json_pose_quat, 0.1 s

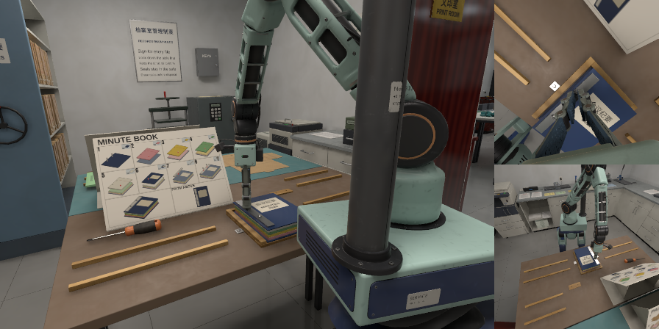R 409 207 72, -1 1 -100, 97 -24 -1, 9. Base. Camera -381 355 411, 95 -18 -27, -20 -98 -3
{"arm": {"position": [0.409, 0.207, 0.072], "rotation": [0.008, -0.786, -0.618, -0.001], "gripper": 0.009}, "base": [0.000, 0.000, 0.000]}

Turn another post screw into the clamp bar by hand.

{"arm": {"position": [0.409, 0.206, 0.072], "rotation": [0.006, -0.840, -0.543, 0.001], "gripper": 0.024}}
